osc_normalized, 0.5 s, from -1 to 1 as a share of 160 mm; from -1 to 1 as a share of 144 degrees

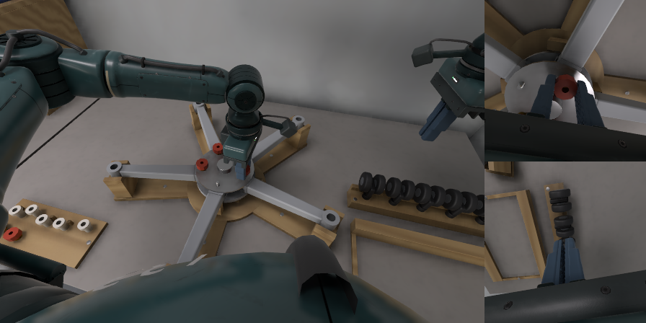R 515 -244 235, -2 1 -100, 100 9 -2, 3. L 429 103 116, 0 0 -100, -100 8 0, 27. Base. Head 15 49. Camera 105 20 529, 63 17 -76, 26 -97 0

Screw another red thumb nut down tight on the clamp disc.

[0.000, 0.000, 0.000, 0.000, 0.000, 0.000, 0.88, 0.001, 0.001, -0.059, 0.000, 0.000, 0.000, 0.69, 0.000, 0.000, 0.000, 0.000, 0.000]
